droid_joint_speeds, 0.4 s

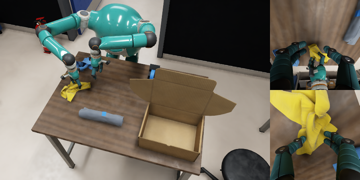R joints 124 60 -85 96 -78 86 10, 538 -132 27, -1 -1 -100, -61 -79 1, 48, tips 0 -33 145, 12 32 147, -12 32 147. L joints 144 50 -89 89 -64 86 68, 517 22 157, 6 -8 -100, 100 0 6, 47, tips 0 33 145, 12 -31 147, -12 -32 147. Torso joints 351. Base. Camera 1321 470 1184, -58 -15 -80, -25 97 1

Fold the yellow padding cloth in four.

[-0.07, -0.03, -0.02, -0.01, -0.06, -0.07, 0.00, 0.61, 0.000, 0.000, 0.000, 0.000, 0.000, 0.000, 0.000, 0.000, 0.000, 0.00, -0.01, 0.00, -0.01, 0.00, 0.00, -0.01, 0.62, 0.000, 0.000, 0.000, 0.000, 0.000, 0.000, 0.000, 0.000, 0.000, 0.000, 0.000, 0.000, 0.000]
